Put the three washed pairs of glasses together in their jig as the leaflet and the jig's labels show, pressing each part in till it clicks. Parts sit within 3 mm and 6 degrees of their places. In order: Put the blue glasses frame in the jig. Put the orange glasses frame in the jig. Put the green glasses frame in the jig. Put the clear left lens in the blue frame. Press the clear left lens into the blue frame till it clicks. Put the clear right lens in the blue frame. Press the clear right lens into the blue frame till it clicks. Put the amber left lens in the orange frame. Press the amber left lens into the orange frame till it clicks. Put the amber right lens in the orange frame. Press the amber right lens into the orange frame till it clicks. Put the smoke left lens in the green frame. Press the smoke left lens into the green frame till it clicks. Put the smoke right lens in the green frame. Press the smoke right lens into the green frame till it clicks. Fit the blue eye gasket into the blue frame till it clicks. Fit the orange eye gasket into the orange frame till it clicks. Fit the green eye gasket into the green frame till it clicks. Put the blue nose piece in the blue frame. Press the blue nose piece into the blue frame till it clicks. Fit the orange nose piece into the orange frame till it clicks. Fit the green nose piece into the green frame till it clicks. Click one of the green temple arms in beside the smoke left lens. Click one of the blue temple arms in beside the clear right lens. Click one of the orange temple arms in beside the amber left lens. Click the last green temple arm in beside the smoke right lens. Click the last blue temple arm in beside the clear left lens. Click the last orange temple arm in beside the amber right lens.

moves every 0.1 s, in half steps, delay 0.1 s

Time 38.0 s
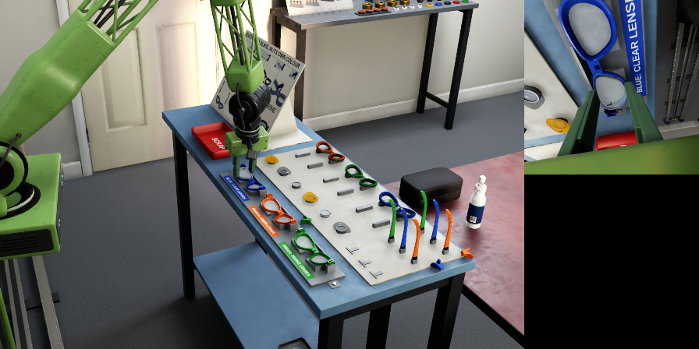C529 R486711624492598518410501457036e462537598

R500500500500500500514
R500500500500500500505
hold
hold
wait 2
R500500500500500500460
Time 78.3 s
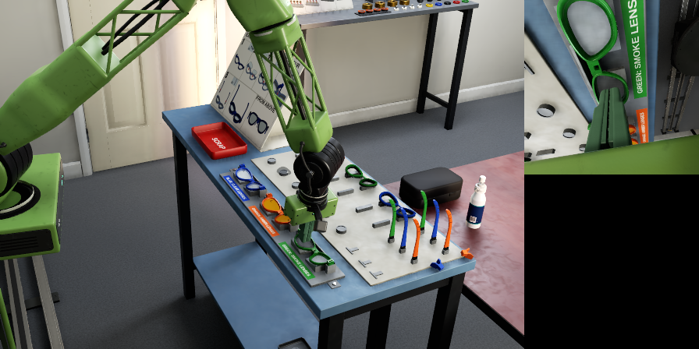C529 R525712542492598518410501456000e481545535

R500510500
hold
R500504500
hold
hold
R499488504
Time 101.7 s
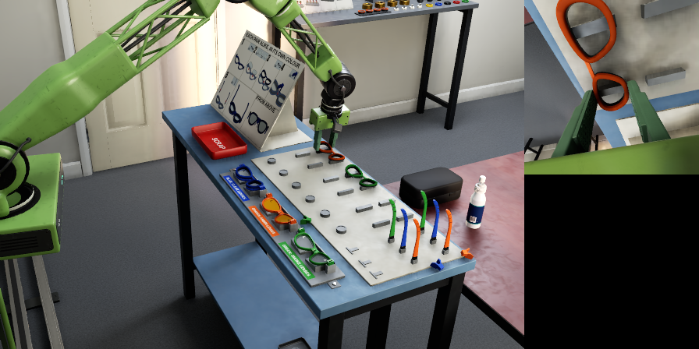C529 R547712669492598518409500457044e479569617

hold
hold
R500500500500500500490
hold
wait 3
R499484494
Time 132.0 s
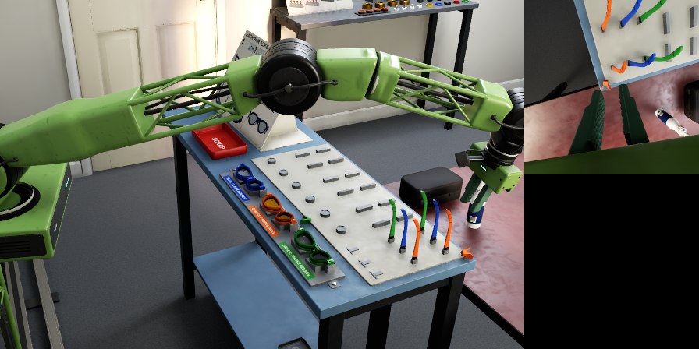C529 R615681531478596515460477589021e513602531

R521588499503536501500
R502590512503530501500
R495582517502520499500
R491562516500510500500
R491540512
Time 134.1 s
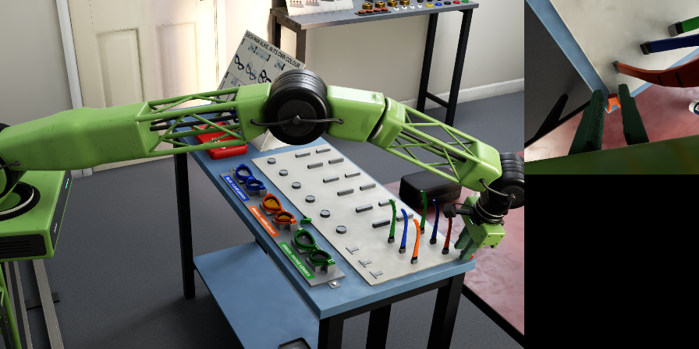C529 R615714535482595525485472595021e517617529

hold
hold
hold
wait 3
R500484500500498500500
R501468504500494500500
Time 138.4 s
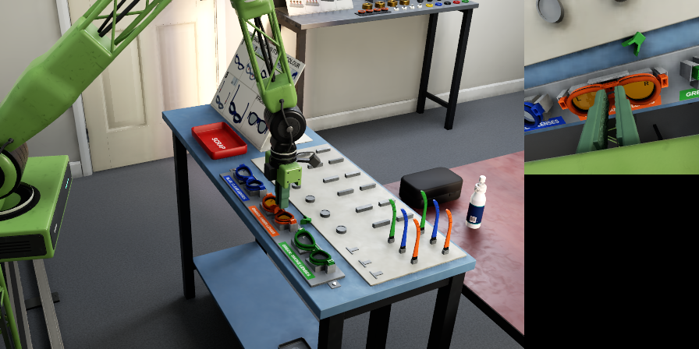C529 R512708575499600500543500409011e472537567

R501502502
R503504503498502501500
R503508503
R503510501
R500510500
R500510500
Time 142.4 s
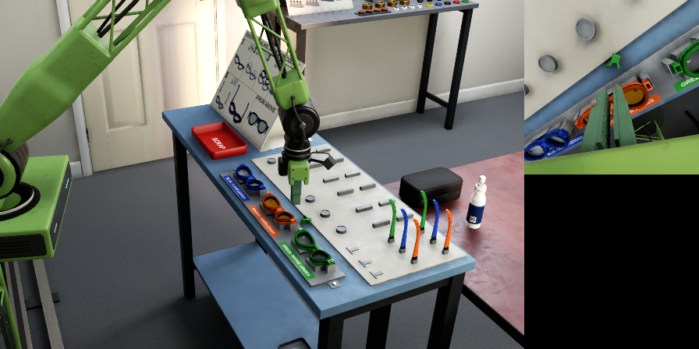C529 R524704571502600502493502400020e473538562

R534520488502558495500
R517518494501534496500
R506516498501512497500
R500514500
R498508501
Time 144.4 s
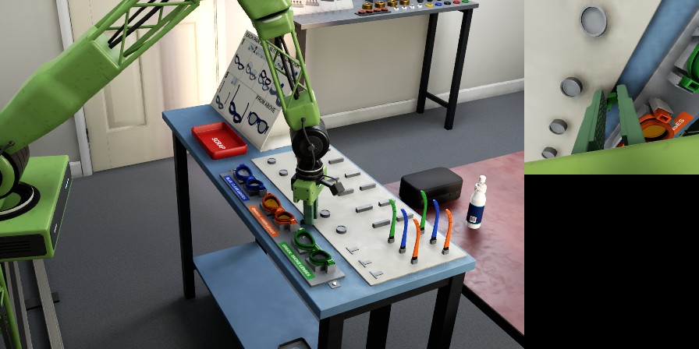C529 R531715569507600503458506409012e481546561

hold
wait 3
R499484498500496500500
R501466496498488501500
R500450483499478503500
R501448468499468503500
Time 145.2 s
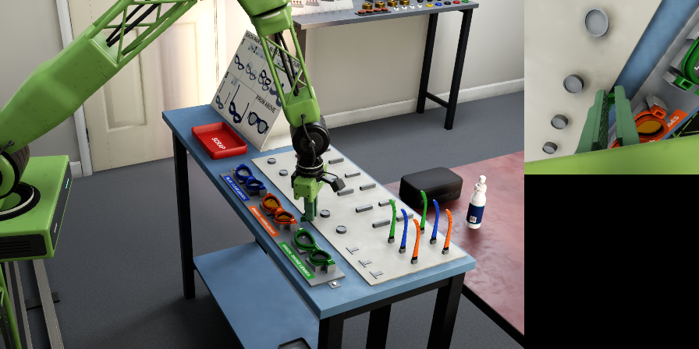C529 R531710568506600503464505407011e477542559

R498456448499464503500
R499468437497464503500
R501480430497464503500
R500488428497464503500
R501494430497464503500
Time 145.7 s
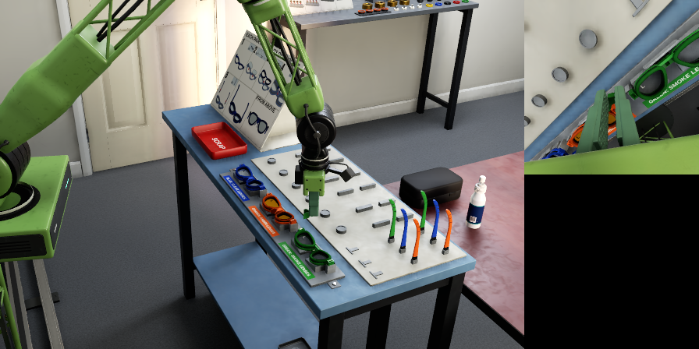C529 R531701553503600503497503400011e473536547

R504500433497464503500
R502508440496464501500
R501516449496462501500
R500522464496464501500
R500526481498470501500
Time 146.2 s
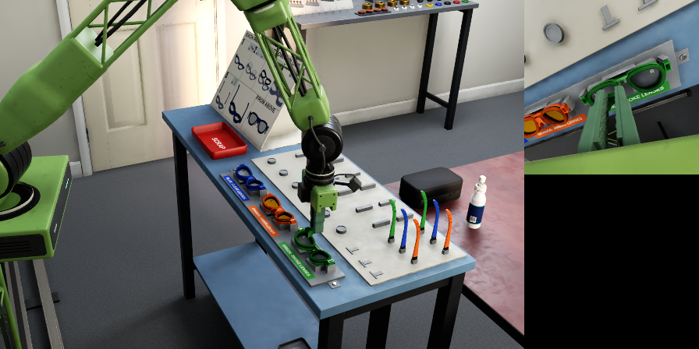C529 R532703536500600501531501405011e476539538

R500524494498482501500
R499518498
R500512500
R500508500
R500504500
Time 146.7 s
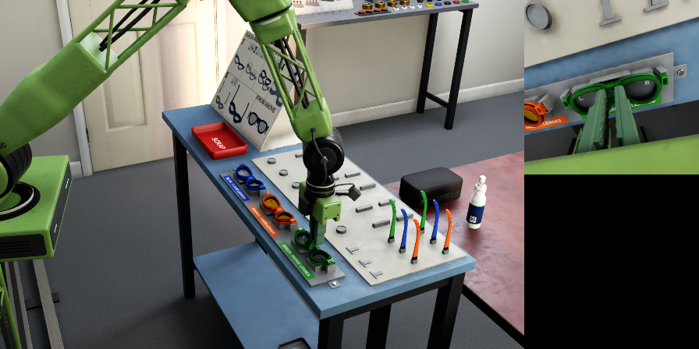C529 R532708535499600500542500409011e479542537

hold
hold
R500500500
R500504500
R502506499
R502508499
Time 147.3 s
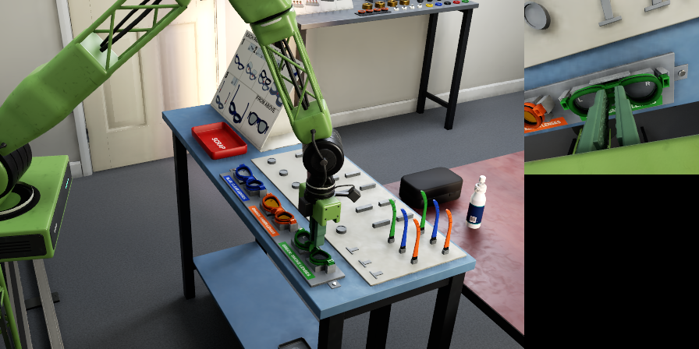C529 R532708535500600500542500409011e479542537

R500510500
R500512500
R500508500
hold
hold
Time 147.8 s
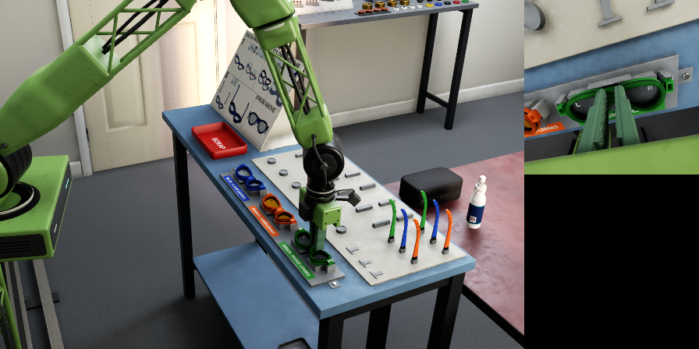C529 R532711535499600500542500409011e480544537

R500502500
hold
hold
R500500500500498500514
R500500500500498500509
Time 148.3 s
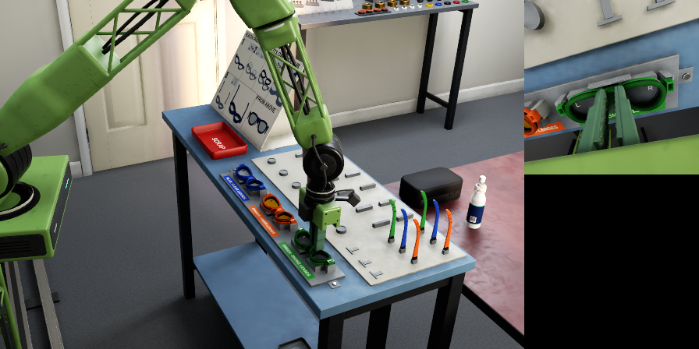C529 R532711535500600500542500409011e481544537

hold
hold
hold
R500500500
R500496500
hold
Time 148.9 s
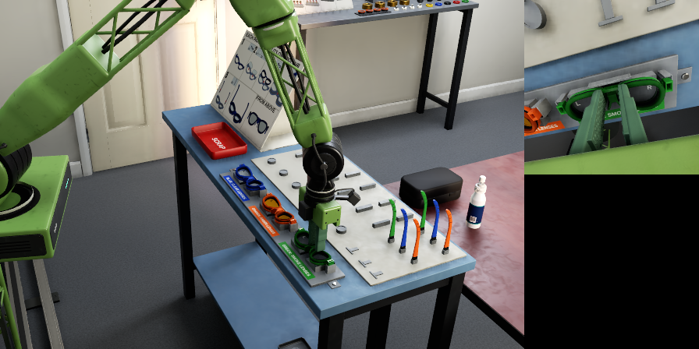C529 R532710535500600500542500409020e480544537

hold
hold
R500500500500500500480
hold
hold
hold
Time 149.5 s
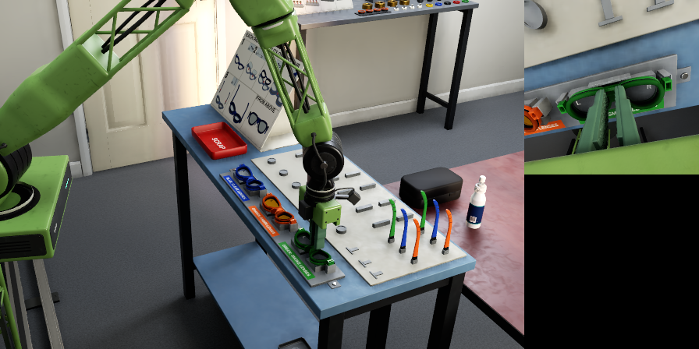C529 R532710535500600500542500409000e480543537

hold
R500504500
R500506500
R500508500
R500506500
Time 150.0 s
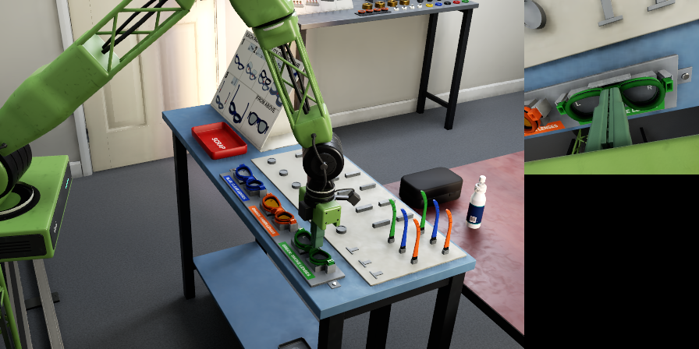C529 R532711535500600500542500409000e481544537

R500504500
hold
hold
hold
R502486499
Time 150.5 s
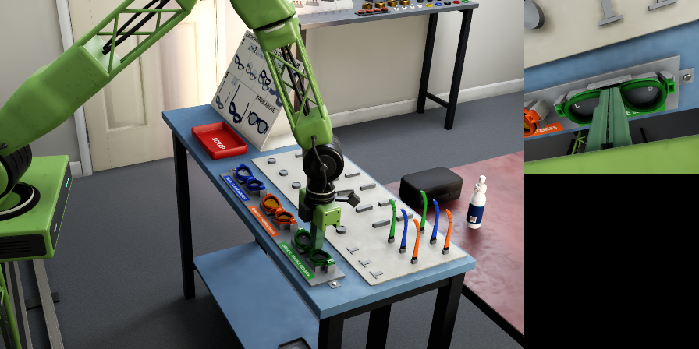C529 R532712535500600500542500409000e481545537

R506470500
R523458505
R544454510500500500524
R567458517
R583464519
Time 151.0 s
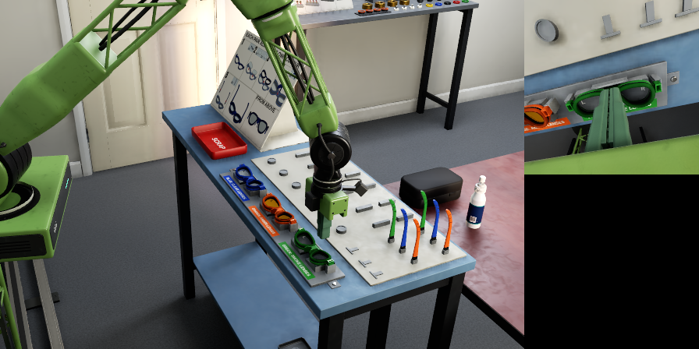C529 R539702536500600500542500409000e478541539

R593474522
R593482522
R582492522
R569502520
R551506518
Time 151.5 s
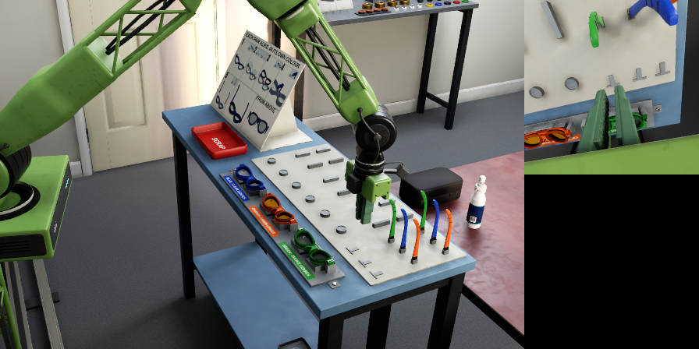C529 R562697542499600500542500409023e485549543

R534508513499500498500
R522510509
R515508505
R508506504
R505504502
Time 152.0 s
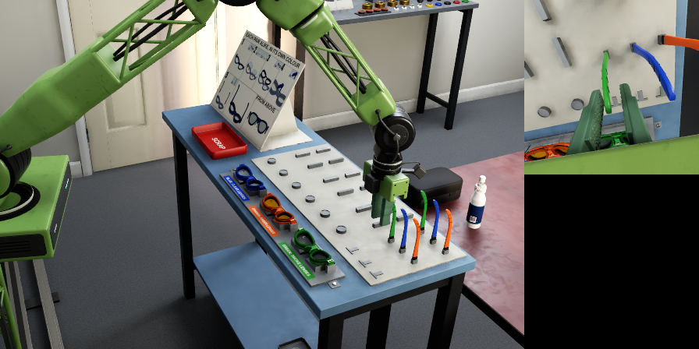C529 R569699545500600499542499409024e488554545

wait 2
R500500500
hold
R503502501
R514508504500502500500
R526514508502502499500
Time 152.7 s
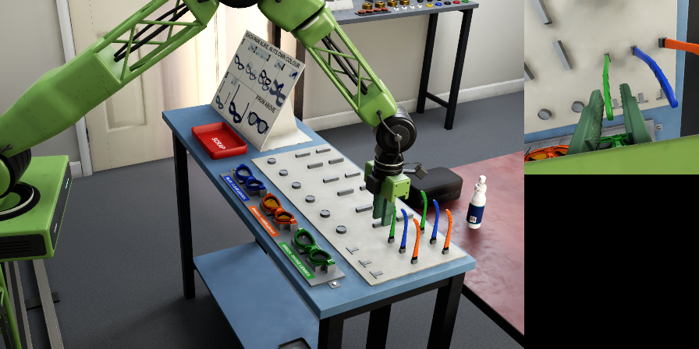C529 R570700545500600499542499409024e489555545

R529518511
R526514512
R520510510
R513508506
R508504504
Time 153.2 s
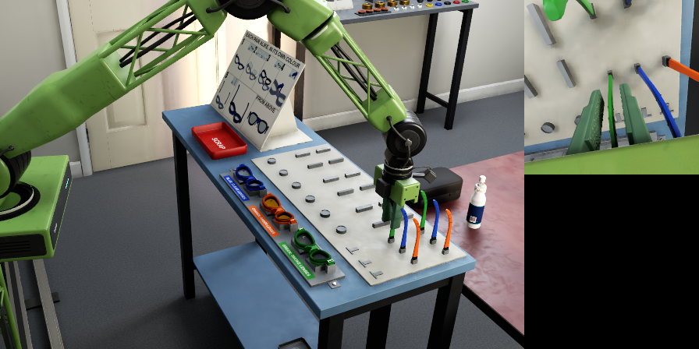C529 R577703548500600500542500409024e493560546

hold
R500500500
R500498500500500500476
R500500500
hold
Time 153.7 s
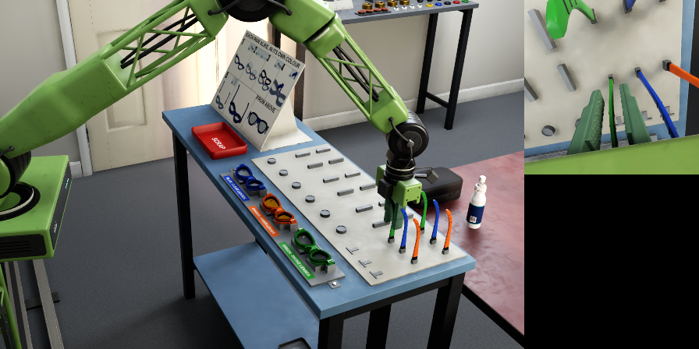C529 R578704548500600500542500409015e493561546

hold
hold
hold
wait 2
R500482500
R496464499
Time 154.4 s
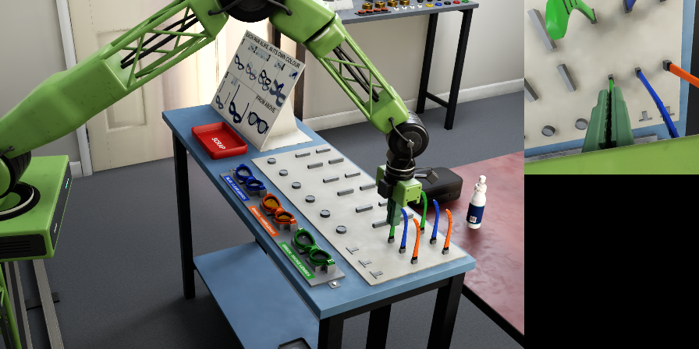C529 R578703548500600500542500409004e493560546

R475450502
R451450505
R422458508
R401472509
R393486510
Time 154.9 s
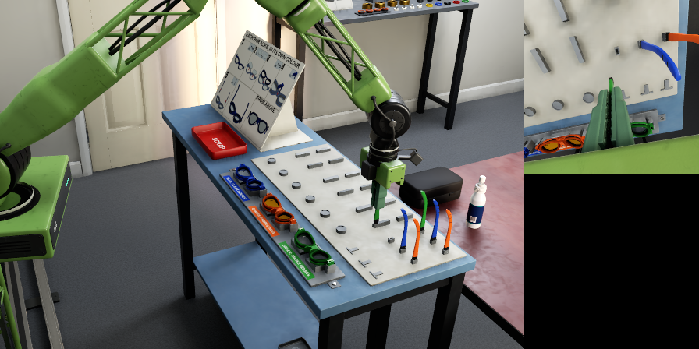C529 R562691550501600500542500409004e481545547

R391494509
R390498507
R391500504
R403504500
R418508495
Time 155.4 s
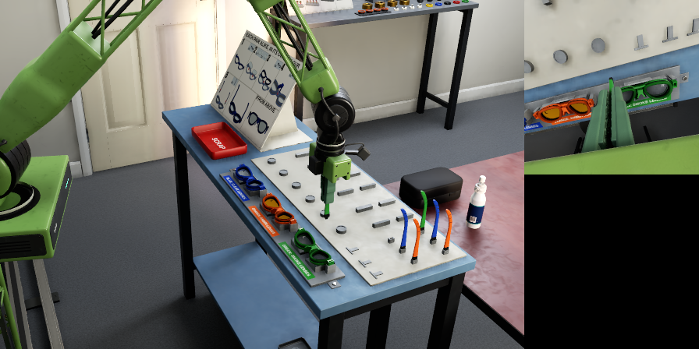C529 R533691551501600500542500409004e468531548

R440512493501498502500
R459512493
R481514494
R495514498
R500512500
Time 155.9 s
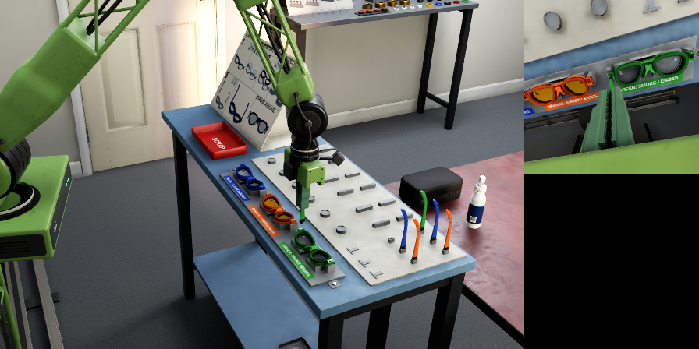C529 R523694550500600500542500409004e467530547

R500508500
R500504500
hold
hold
hold
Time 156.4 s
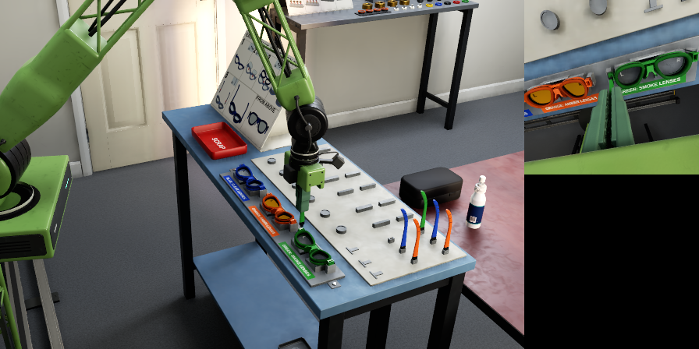C529 R523695550500600500542500409004e468531548

R500502500
R500504500
R500508500
R500510500
R500510500
R500510500
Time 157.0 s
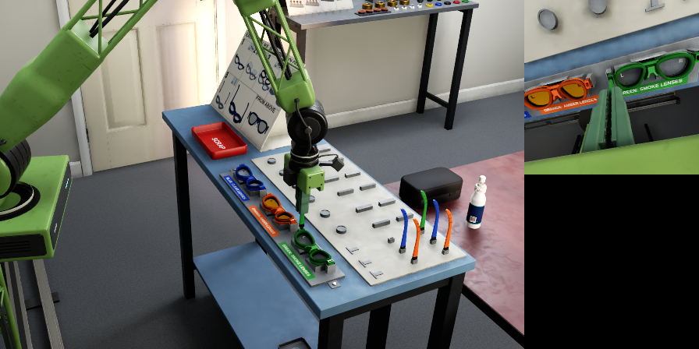C529 R523698550500600500542500409004e469532548

R500512500
R503510501
hold
R500504500
hold
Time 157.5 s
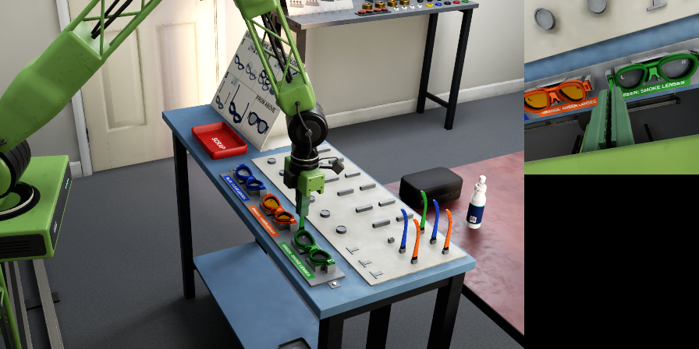C529 R523699550500600500542500409004e470533548

hold
R500500500
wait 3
R500500500500500500516
hold
hold
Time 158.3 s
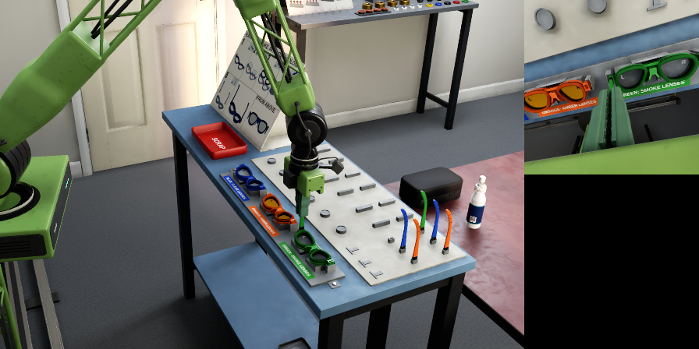C529 R523699550500600500542500409012e470533548

hold
hold
hold
R515506507
R533508516
R547494519
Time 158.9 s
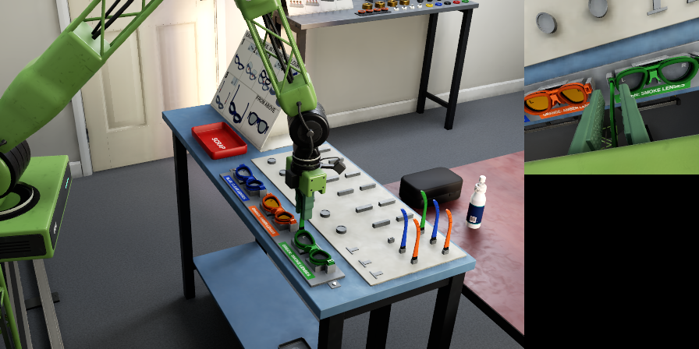C529 R527700552500600500542500409022e472535549

R552464516499500498505
R542428506
R535408496
R545408478
R564424465
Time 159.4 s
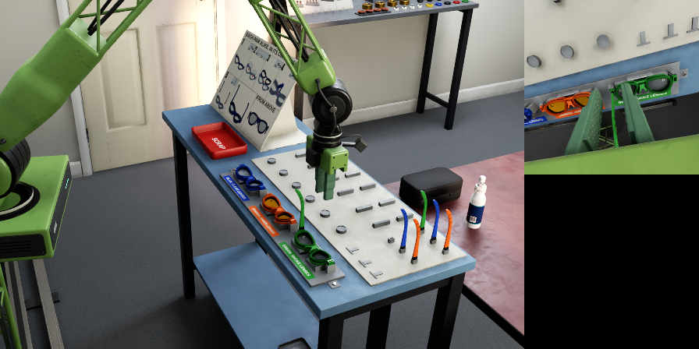C529 R539681552501600500543500409027e465529548

R581448454
R590468449
R594496448500500500503
R592522448500500500503
R579552459500500500495
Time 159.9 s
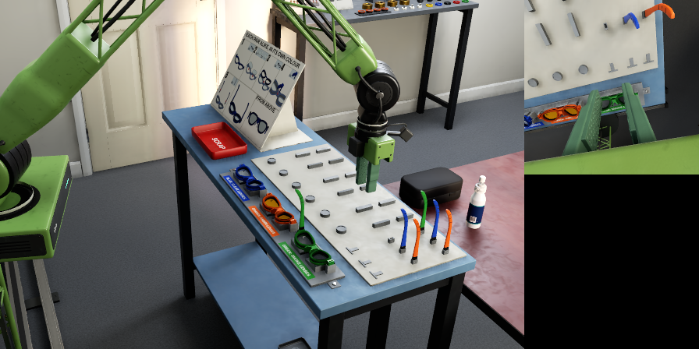C529 R563675538500600500542500409030e474537540

R561578470
R538588482
R523582492497500499500
R512564498
R504546501
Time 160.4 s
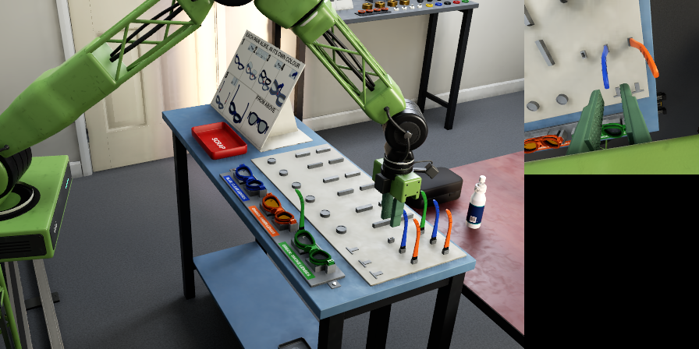C529 R573696534500600499543500409024e488553538

R505524502
R510512505
R510506505
R506504504
hold
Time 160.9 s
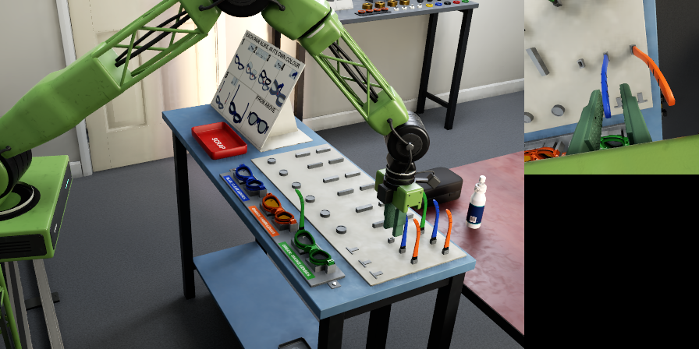C529 R575699535500600499543499409024e490557538

hold
hold
R514508504
R527514510502502499500
R530518513
R526516512
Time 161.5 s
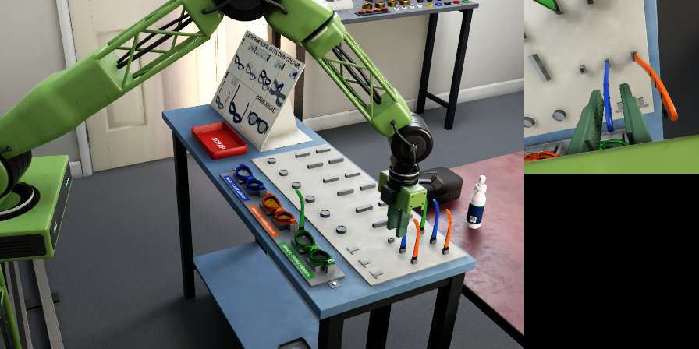C529 R578702536500600500542500409024e493561539

R520512510
R513508506
R507502502
hold
hold
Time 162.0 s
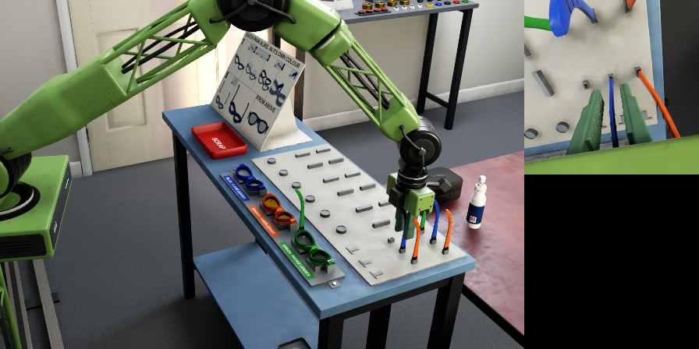C529 R582704538500600500542500409024e495564540

R497500499500500500476
hold
R500500500
hold
hold
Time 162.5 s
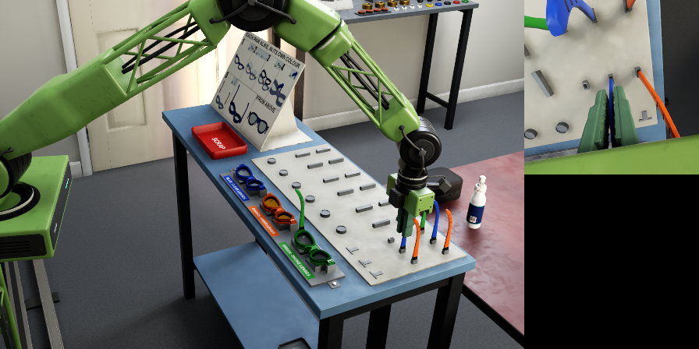C529 R582704538500600500542500409004e495564540

hold
hold
hold
R500482500
R497464503
R477454519
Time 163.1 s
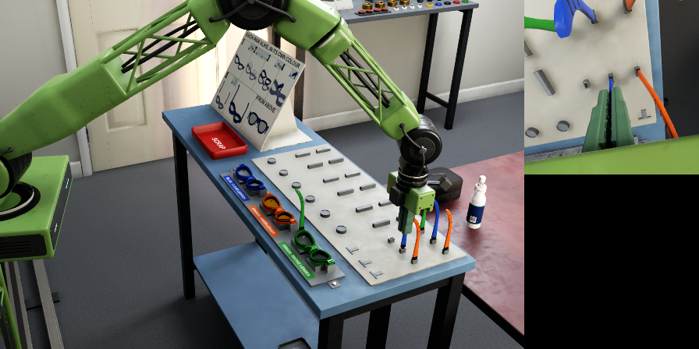C529 R582700538500600500542500409004e494561540

R456458537
R435464555
R421476566
R416486570
R415488570
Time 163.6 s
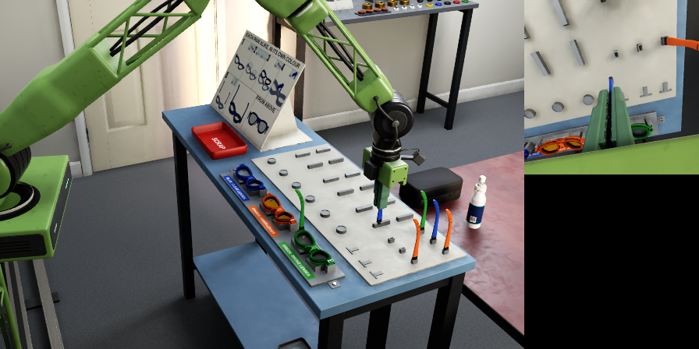C529 R564692553501600500542499409004e482546549

R415492570
R415496572
R415496570
R413496571
R413498571
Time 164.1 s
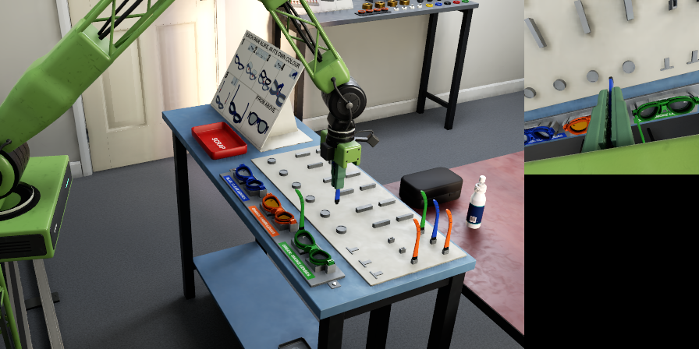C529 R541690572501600500542499409004e471535562

R415500570
R414500569
R411500567
R411502565500498500500
R412504563
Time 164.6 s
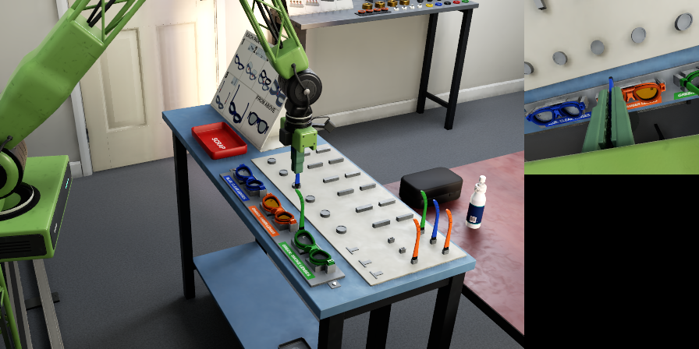C529 R517691591501600500542499409004e460528575

R419504552
R427506539
R444510522503500501500
R462510511
R482512502
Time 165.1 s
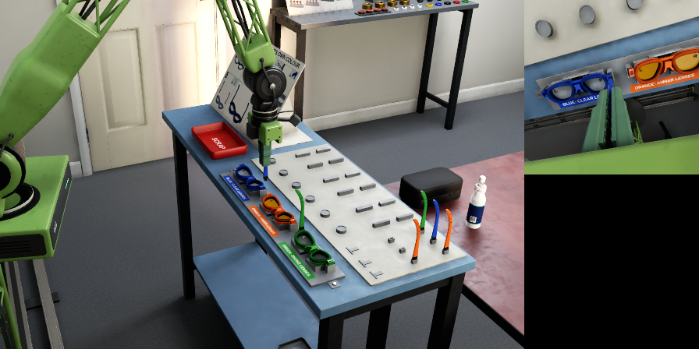C529 R500693600501600500543500410004e453524582

R494514500
R500512500
R500508500
hold
hold
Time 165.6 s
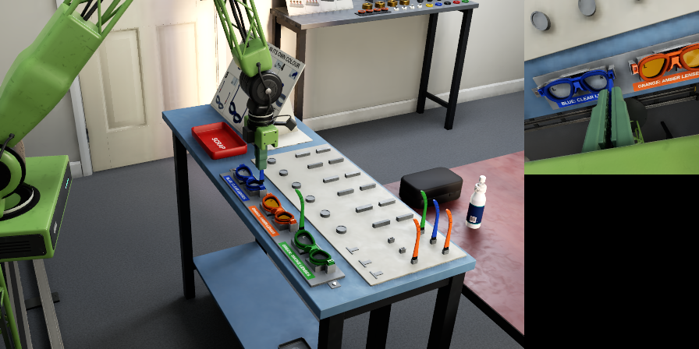C529 R499695600501600501543500409004e455526583

hold
hold
R500504500
R502506499
R502510499
R500510500
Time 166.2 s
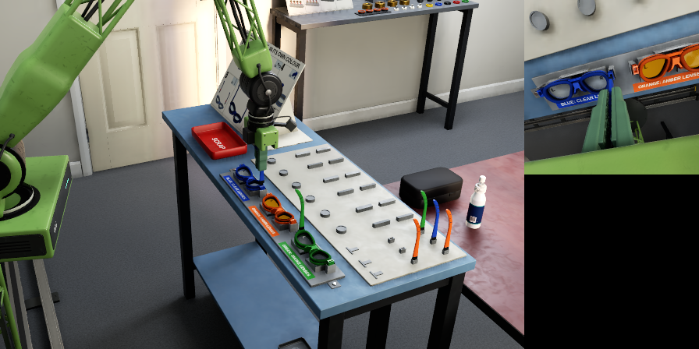C529 R499696600501600501543500410004e456527583

R500512500
R500512500
R500510500
R500506500
hold
